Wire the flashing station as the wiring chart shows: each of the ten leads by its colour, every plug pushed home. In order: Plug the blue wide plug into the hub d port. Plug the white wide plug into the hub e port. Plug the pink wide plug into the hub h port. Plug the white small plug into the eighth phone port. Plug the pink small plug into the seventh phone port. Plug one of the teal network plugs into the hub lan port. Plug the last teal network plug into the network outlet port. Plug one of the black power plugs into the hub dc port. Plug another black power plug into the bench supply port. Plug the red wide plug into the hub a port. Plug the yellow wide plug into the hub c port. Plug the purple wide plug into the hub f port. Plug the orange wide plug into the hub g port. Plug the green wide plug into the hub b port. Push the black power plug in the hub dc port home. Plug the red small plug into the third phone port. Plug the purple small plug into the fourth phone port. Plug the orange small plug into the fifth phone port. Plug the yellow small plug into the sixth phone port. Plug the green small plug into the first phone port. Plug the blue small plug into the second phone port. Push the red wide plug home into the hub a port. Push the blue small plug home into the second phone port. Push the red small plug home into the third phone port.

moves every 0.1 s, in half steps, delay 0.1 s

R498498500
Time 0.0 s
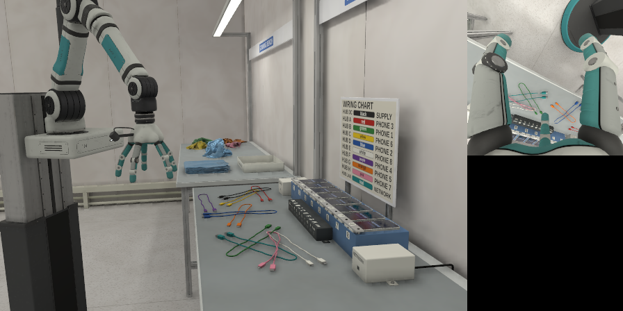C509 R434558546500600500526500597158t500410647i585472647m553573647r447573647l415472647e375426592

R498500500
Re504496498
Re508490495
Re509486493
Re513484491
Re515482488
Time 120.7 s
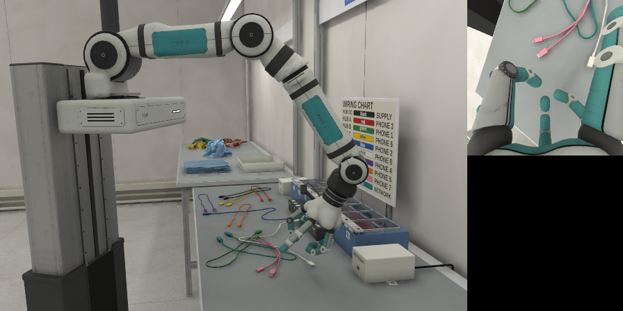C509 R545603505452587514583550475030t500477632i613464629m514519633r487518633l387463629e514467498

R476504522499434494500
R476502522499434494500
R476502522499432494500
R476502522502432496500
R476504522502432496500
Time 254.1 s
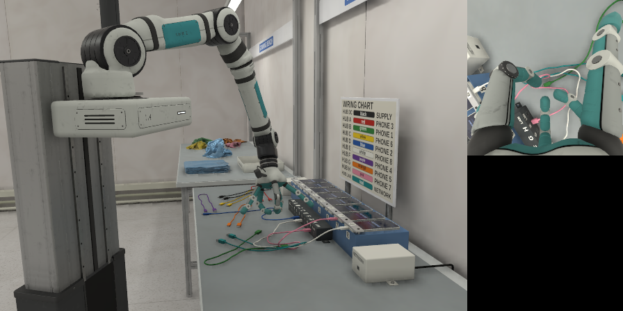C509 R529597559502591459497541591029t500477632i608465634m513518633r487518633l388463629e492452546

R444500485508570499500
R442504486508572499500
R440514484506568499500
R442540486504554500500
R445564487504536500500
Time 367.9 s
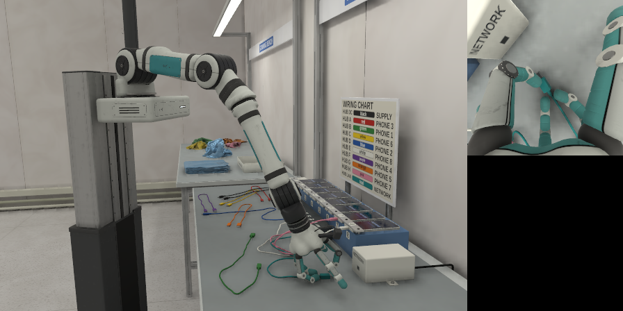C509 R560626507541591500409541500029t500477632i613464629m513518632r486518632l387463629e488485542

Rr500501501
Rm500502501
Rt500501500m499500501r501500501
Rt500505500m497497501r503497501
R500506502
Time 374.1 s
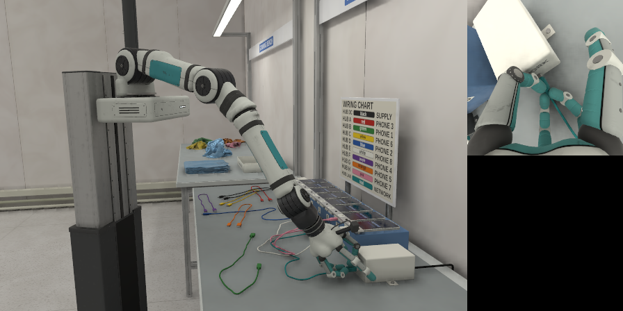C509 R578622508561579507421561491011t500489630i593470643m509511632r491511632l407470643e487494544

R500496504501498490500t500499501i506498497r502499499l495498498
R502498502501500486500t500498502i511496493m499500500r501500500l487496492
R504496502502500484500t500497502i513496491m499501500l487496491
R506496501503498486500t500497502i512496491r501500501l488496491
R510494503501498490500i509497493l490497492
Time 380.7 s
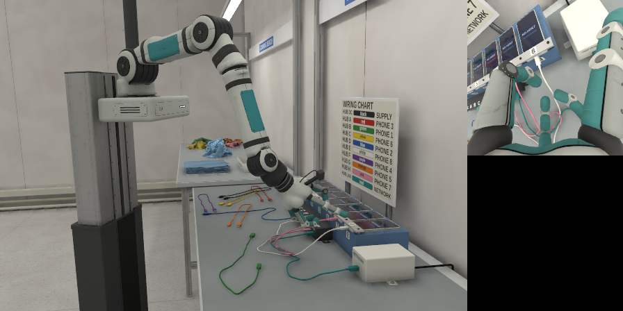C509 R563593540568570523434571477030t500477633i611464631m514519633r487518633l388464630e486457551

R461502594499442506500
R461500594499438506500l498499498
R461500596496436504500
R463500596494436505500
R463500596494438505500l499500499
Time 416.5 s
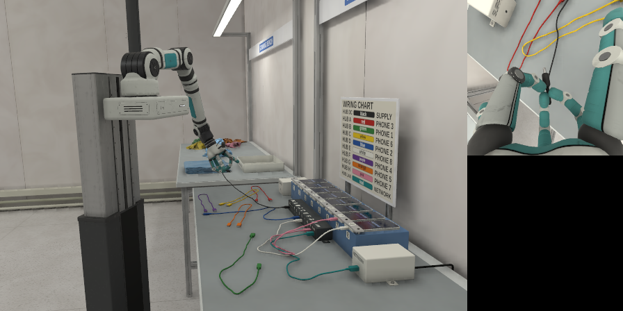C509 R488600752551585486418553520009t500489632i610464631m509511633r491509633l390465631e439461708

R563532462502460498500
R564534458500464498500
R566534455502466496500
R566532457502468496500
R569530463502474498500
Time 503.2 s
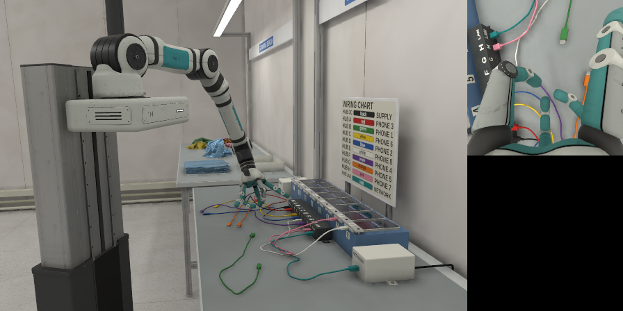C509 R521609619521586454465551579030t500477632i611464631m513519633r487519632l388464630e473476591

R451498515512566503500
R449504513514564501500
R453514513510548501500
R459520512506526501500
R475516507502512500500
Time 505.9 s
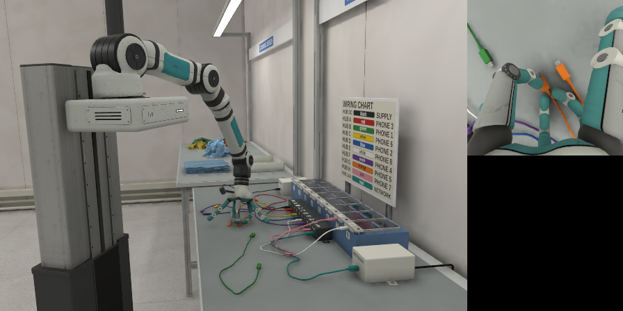C509 R503627620493593463517538591020t500483632i612464630m511513633r488514633l390464631e474488590

Rt500503498i497501503m497498498r504497498l501500501
Rt500503498i494502505m497497498r504497498l504501503
R495504492i494502505l506502505
Ri495502504l505502504
Ri494502505l506502505
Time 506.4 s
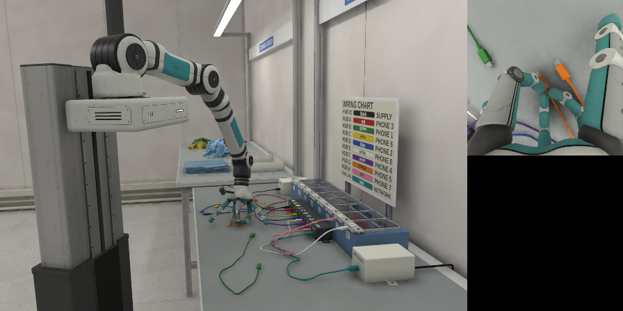C509 R503627620493593463517538591009t500489631i606466635m509510632r491509632l394466635e474488590

Ri494502504m497498498l506502504
Rl504501503
Ri499500501l501500501
Ri497501502l502501501
Rl501500500
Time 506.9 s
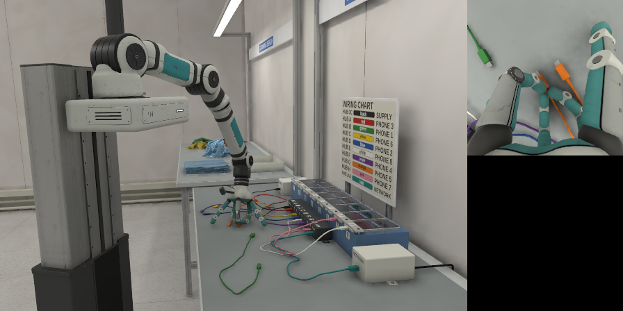C509 R502627620493593463517538591008t500489631i600468639m509509632r491509632l399467639e474488590

Ri499500501l499500499
Ri499500500
hold
Ri501500499
R495496492i499501501
R495488492i497501502
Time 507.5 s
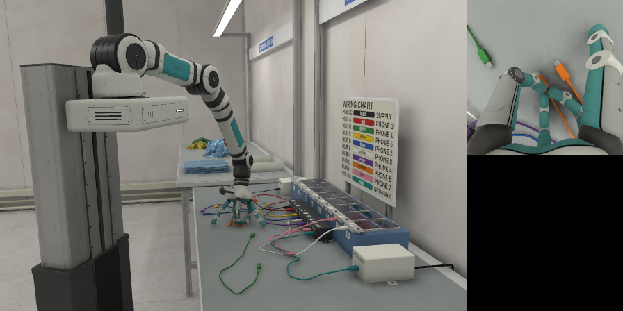C509 R502627620493593463517538591008t500489631i597468641m509509632r491509632l402468641e474488590

R498478496t500501499i497501501
R500470498t500501500i499500500
R500464498i499500500
R500462498i498500501
R498474498m496498498
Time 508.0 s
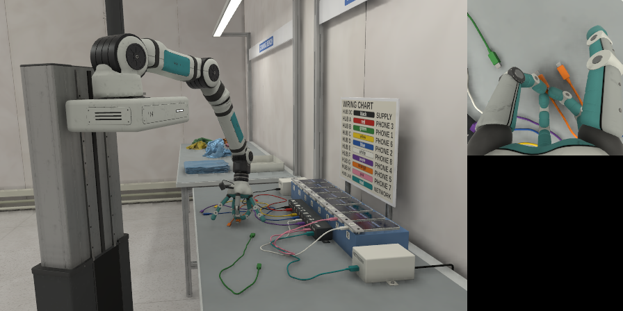C509 R502621620493592462517539591007t500490630i595469642m509509632r491509632l402468641e474482590

R498490498498500500500r504499498
hold
Rt500501500
R500498496500498500500
R501494488500490500500r504498498
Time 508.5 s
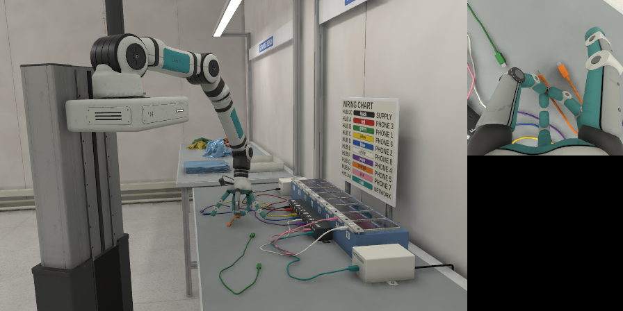C509 R502618620493592461517540590007t500490630i593469643m509509633r491509632l402468641e474479590

R504492480498480500500
R507490471496468500500
R508488463494458499500
R510484461494456499500
R512486461494454499500
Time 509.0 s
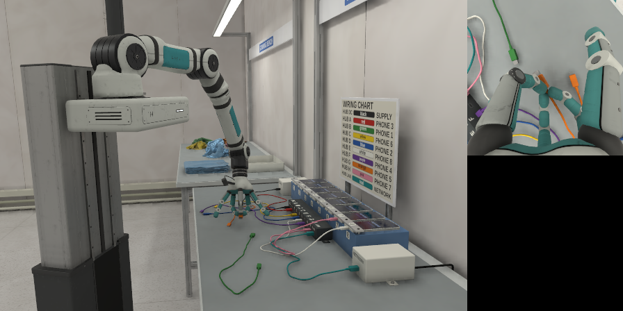C509 R504616614502591458495542591006t500491630i593469643m509509633r491509633l402468641e473474591

R515490464494454499500
R515492468494454499500
R519494472496454496500
R522494476498454496500
R522496476496454496500
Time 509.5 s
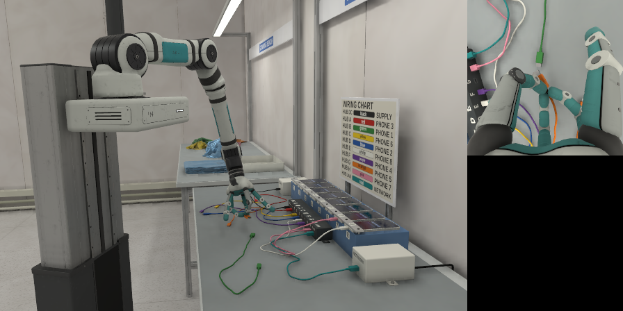C509 R510614605522588459457547577006t500491630i593469643m509509633r491508633l402468641e472467591

R522498478496454496500
R522498478498454496500m496498498
R524496476498454496500
R526498479498454496500
R528500483500454496500
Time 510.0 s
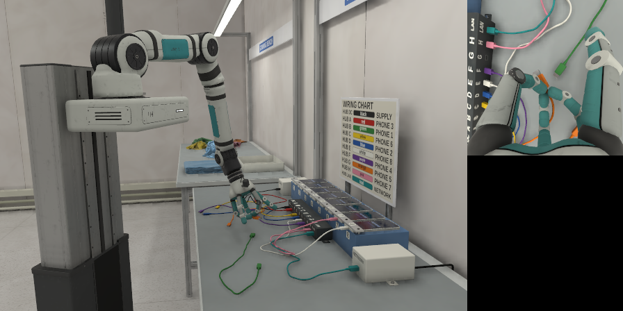C509 R518613598542586472427551546006t500491630i593469643m509508633r491508633l402468641e475462589

R529502487499454494500
R531504489499454494500i501500500
R535504491499454494500i501500499
R537506492500454496500i502500499
R544510494500454496500l495498496
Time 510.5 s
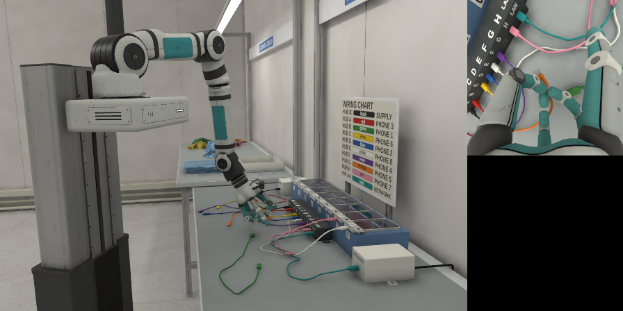C509 R526614596553584491417554514006t500491630i594469643m509508633r491508633l402468641e480462585

R554516493497454494500i502499499
R562520496497462494500
R562522498498472496500i502499499l495498496
R555516503498484496500
R545512506500492498500l494498496
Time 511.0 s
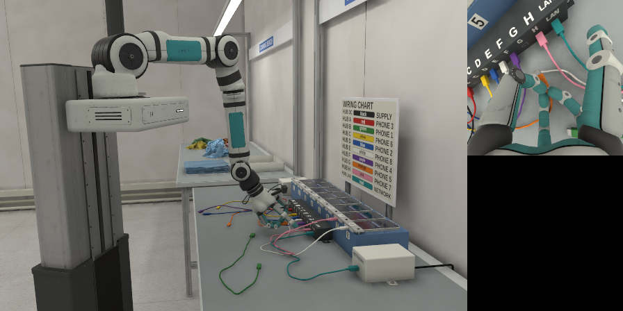C509 R542620596556582509420556482006t500491630i596469642m509508633r491508633l401468641e492468576

R539510508
R535508507i501500499
R520502504
hold
hold
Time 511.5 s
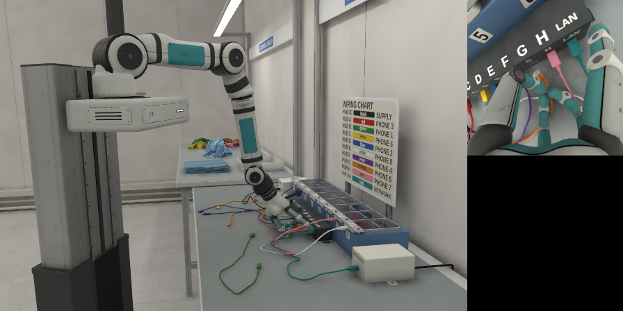C509 R552623598556582511421557478006t500491630i598468641m509508633r491508633l397466638e495473572

hold
R500498498
hold
hold
R498498500500502498500
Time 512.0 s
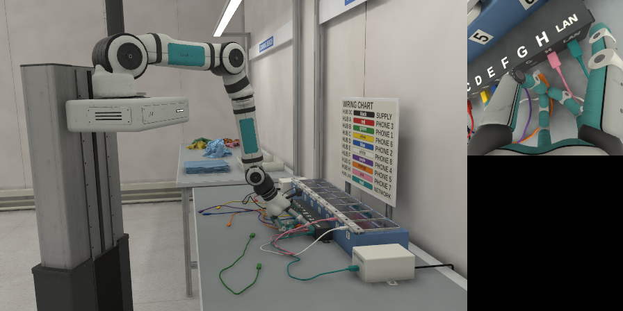C509 R553623598556582511421557479006t500491630i598468640m509508633r491508633l397466638e495473572

R500498500
hold
hold
R500498498
hold
hold
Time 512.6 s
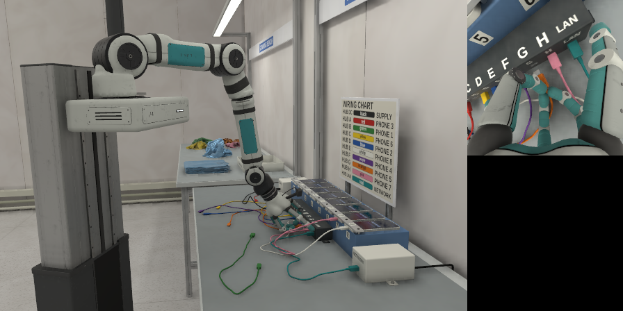C509 R553623598557582510421558479006t500491630i598468640m509508633r491508633l397466638e495474572

R500498500500502498500
hold
hold
hold
R498498498498500500500t500499501i502499499m497499498r503499498l497499498
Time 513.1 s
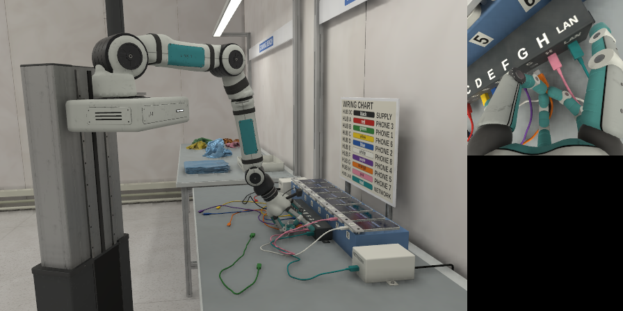C509 R554623598557581509421558480006t500491630i598468640m509508633r491508633l397466638e495474572

Rt500498501i507498495m498500499r503500499l496499497
Rt500497502i512496491m498501500r502502500l496499497
R498498498498498500500t500497502i512496491m499502500l495499496
R500498498r502502500l496499496
R500498500i504499496m498501499l496499496
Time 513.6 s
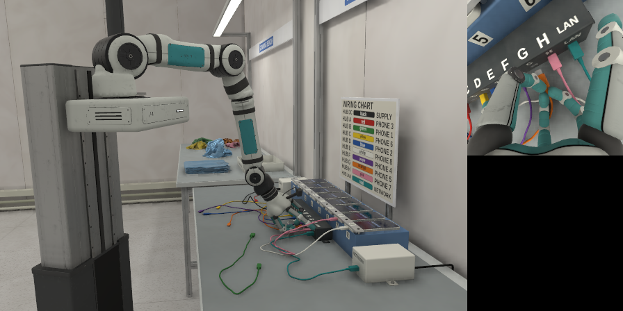C509 R554623598557582508421557478009t500489632i608465633m509509634r491509633l393465635e495475573

R500500500r502501499l496499496
R502500500498498500500m497500498l493498494
R504500498r503501499l493497493
R504500498498500498500m497500498
R500500500498500498500m496499498l497499497
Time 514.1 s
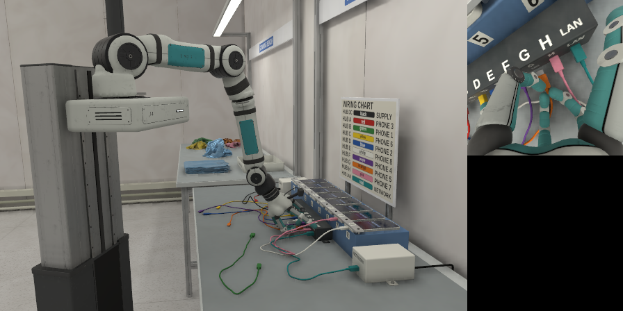C509 R555624598557582508421557477011t500488632i612464629m509511633r491510633l389464631e495475572

R498498500r504501499l497499497
hold
Rm496499497
Rm495498497
Rr504500498
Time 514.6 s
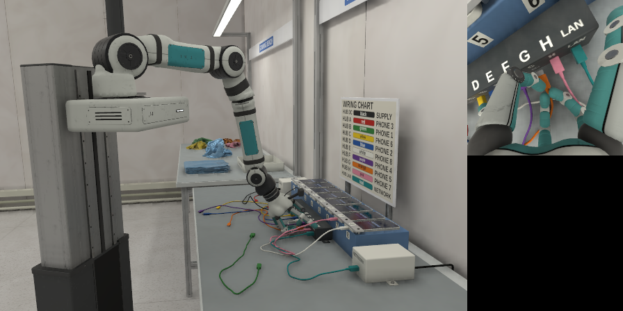C509 R555624598557582507422557476011t500488632i612464629m509511633r492511633l388464630e495476573

hold
Rr505500498
R500500502498496500500m494498497
R502500504496494500500
R504498502498496500500
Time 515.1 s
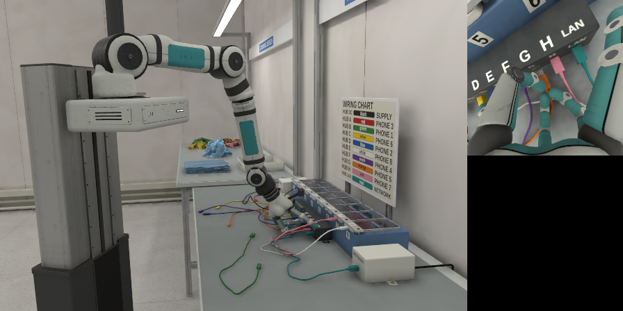C509 R555624599557582507422557475011t500488632i612464629m509511633r492511633l388464630e495476573

R504498502500498500500m494497496r506499498
R504498500500498500500
R504496500m493497496
R504496500
R504498500
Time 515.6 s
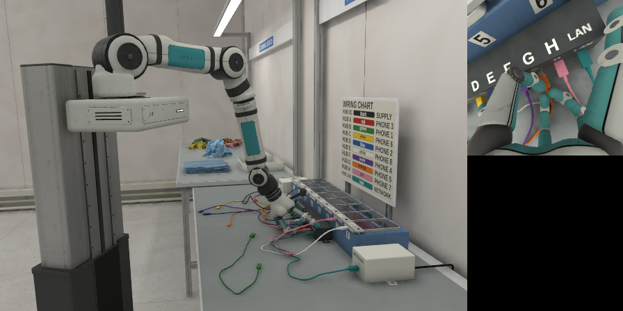C509 R557624599557582508422556472010t500488632i612464629m509511633r492510633l388464630e495477572

hold
Rm492496495r507499497
hold
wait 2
R504494500502502498500m492496494
R504494500503502494500m491496494
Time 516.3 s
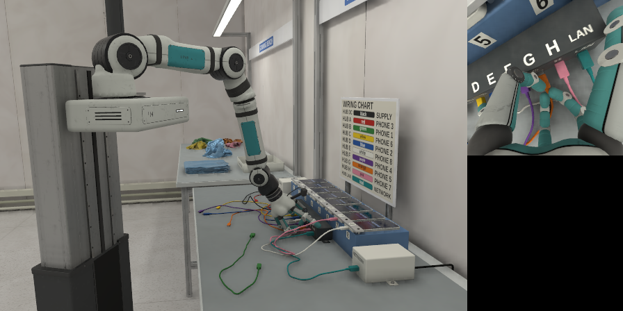C509 R557625599556582508422556473010t500488632i612464629m508511633r492510633l388464630e495477572

R504492500505502491500
R506492499505502491500r508499496
R508492499505504491500m492495493
R510492501507506491500m492494493
R510492501507506491500r509497496
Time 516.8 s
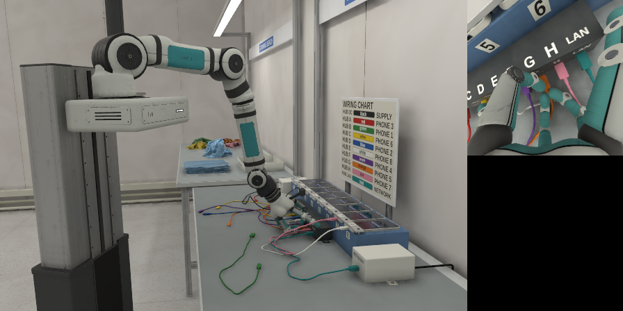C509 R558624599562578509425562477011t500488632i612464629m508512634r491512633l388464630e495478572

R510492501505504491500r509497495
R510492501503502494500m492493492
Rm492492492r509496495
hold
Rm491491492r509495495
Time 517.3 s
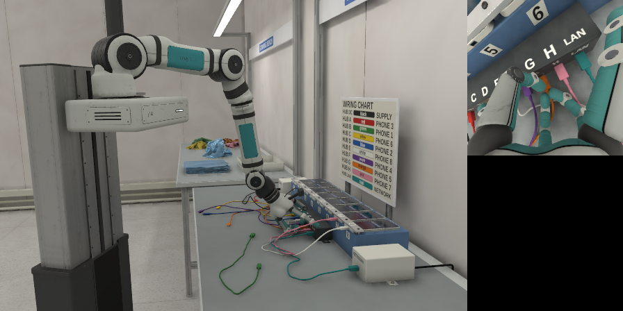C509 R558623599565576510427565481012t500488632i612464629m508512633r492512633l388464630e495478573

Rt500498500m492493492r508497495
R510496501504502496500
R512494501505506493500
R512494501507508493500m493493492r508497495
R514494503509506493500
R516494502507504493500
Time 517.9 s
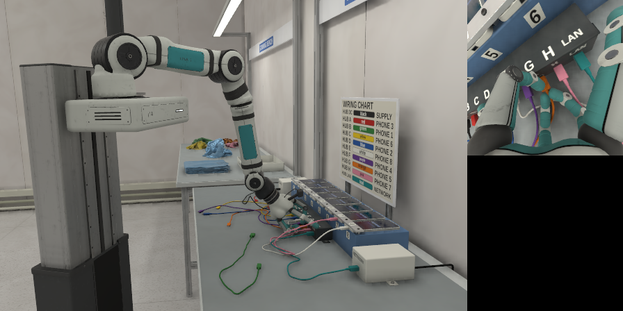C509 R559623599567574510428568487013t500486633i612464629m508512632r492512632l388464630e494479573

R518490502503502494500
R518490502501500494500
R522490504
R524492504
Rr508495496
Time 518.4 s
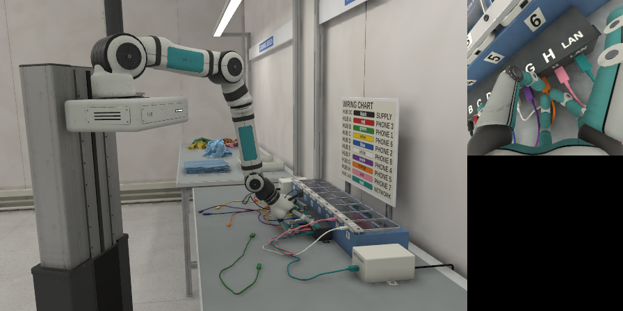C509 R560623599569572510429570489015t500486633i612464629m508513632r492513632l388464630e495480573

R524494504m493491493
R524496504
R524496504m493490494r508494497
hold
Rr508494497
Rm493490495
R522494504t500497500m494492495r506496498
R510496501t500494500m497496496r503499498
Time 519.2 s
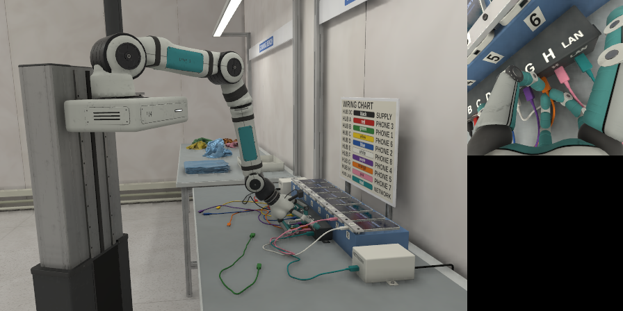C509 R560623599569572510429569489014t500486633i612464629m508513632r492513632l388464630e495481573

R498498498t500491500m500500496r500503498
R496496498t500492500m502502496r499506498
R498492496m503504497r498507499
R498488496m503504499r497507501
R500486498t500498500m503505501r497505501
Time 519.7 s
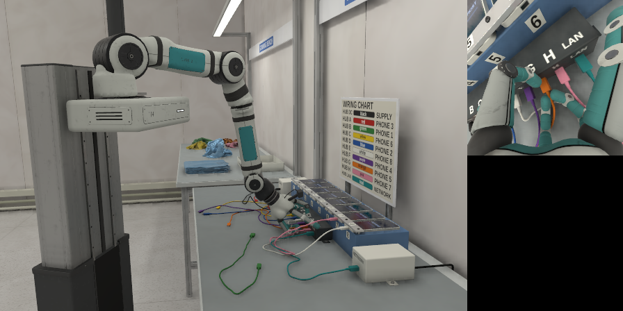C509 R560622599570571511430571489026t500476632i612464629m511515628r489518630l388464630e495479573

R498480498t500499500m503505502r497504501
R494474499m503504502r497501501
R488470497m502503503r498499501l499500499
R480470496m501501502
R471472495m500500502
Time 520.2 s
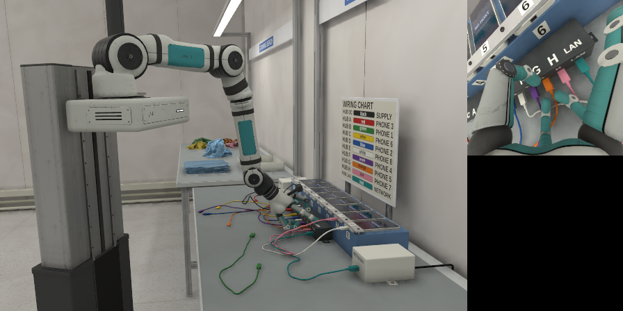C509 R559617599570571511430571489034t500475632i612464629m514520631r486521632l388464630e494474573

R471474495
R482482496l498499498
hold
hold
Rl499500499
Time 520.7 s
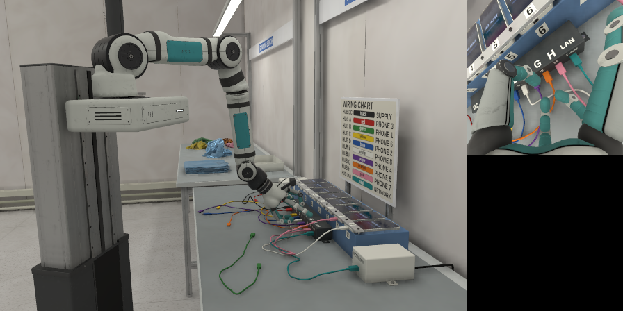C509 R554612598570571511430571489034t500475632i612464629m514520633r485520632l388464630e493468575

R496496498500504500500t500502500m499498500r501499500
R483488496500516502500t500501499m499499499
R473482493500528502500t500504498i499500501m498497498r502497498l501500501
R475484492500534502500t500500501i501500500m500499500r499500500l499499499
R481490494498534502500t500502499i500500501m499498499r501498499l500500499
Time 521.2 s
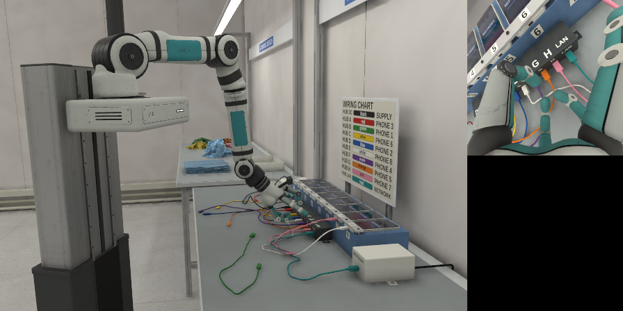C509 R551610597570572501428570500030t500477631i612464629m513518632r487519632l389464631e488466579

R485494495498534502500t500499501i501500500m501501501r500500501l498499498
R487494495500536502500t500501499i499500501m499499500r501499500l499500499
R487494495500544502500t500500501m501501501r500500501
R488496497500552504500
R486498497502556504500
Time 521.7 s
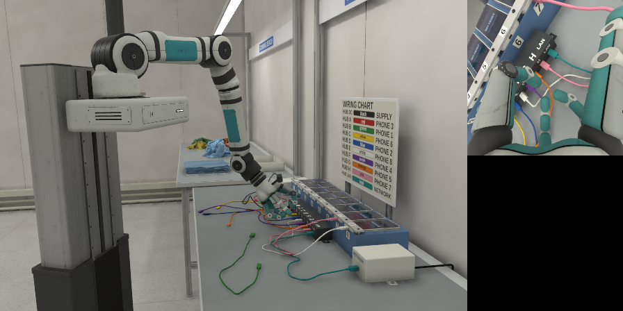C509 R548608596565573478431568523029t500477632i612464630m513518632r487518632l388463630e484467582

R485498495502562504500
R485498493503566506500
R483498494505568506500
R485498493504570504500
R485498493504570504500
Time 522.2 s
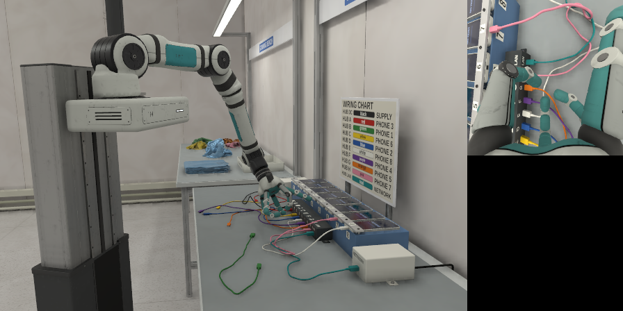C509 R543609594539576449454565561030t500477632i612463630m514519632r487518632l388464630e484474584

R485498491504570504500
R485498491504568502500
R485498491504568500500
R487498489506570499500
R487498489506570499500
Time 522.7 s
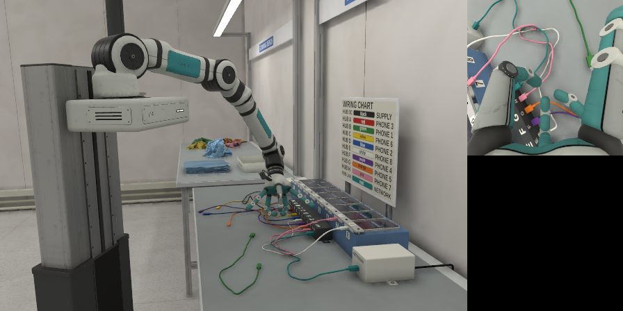C509 R538609593495580440508561579030t500477632i612463630m514519632r487518632l388464630e490489576

R487498489506568499500
R485498487506568499500
R485496487504568498500
R483496488504568496500
R483496490504570496500
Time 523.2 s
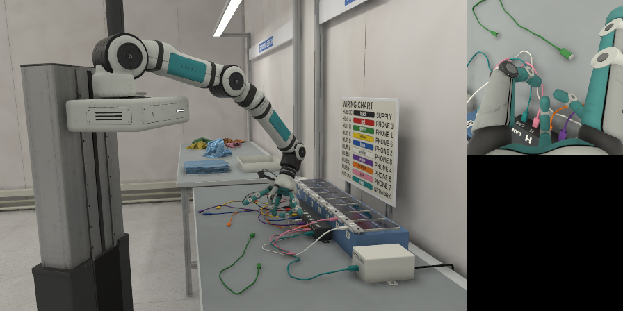C509 R534609591464582456553557563030t500477632i612463630m514519632r487518632l388464630e496491569

R483496490504570496500
R483498488504568496500
R483496488504568496500
R483496488502568496500
R483496488502568496500
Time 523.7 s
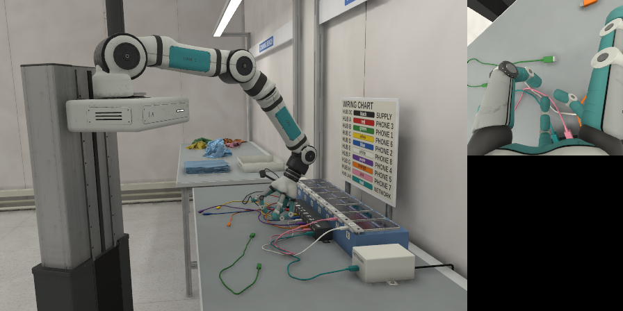C509 R529609589449585489583552517030t500477632i612463630m514519632r487518632l388464630e503479561

R481498488501568494500
R481498490499568494500
R479496490500568496500
R479496490498568496500
R479496490497568494500
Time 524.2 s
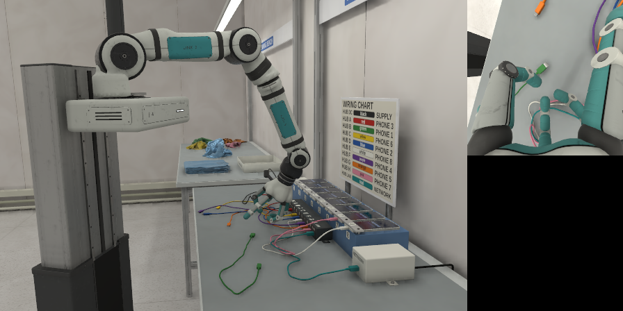C509 R524609587459588524576548455030t500477632i612463630m514519632r487518632l388464630e507462551

R479498492497566494500
R479498492498566496500
R481498492498562498500
R485498491496548498500
R487498493498538498500
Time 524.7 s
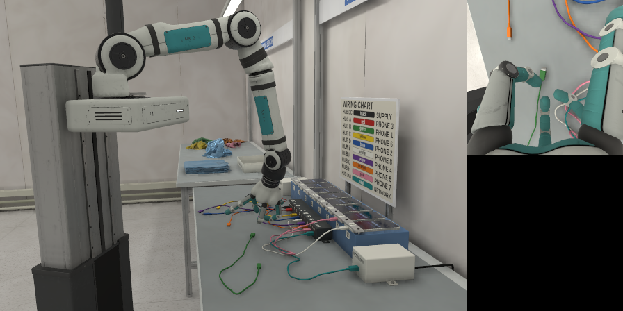C509 R520609586480590539540544420030t500477632i612463630m514519632r487518632l388464630e506455550

R488498497498534498500
R488498497498532498500
R487500495498532498500
R485502493498532498500
R483502496498534500500
